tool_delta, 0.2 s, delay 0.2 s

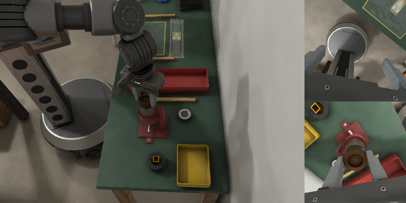R -68 647 458, -1 100 0, -89 -1 46, 42. L -264 586 1009, 0 100 0, 32 0 -95, 110. Base. Camera 1618, -6 82 57, 100 7 0

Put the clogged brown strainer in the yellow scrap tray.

R510459484500500500486 L500500500 B500500500
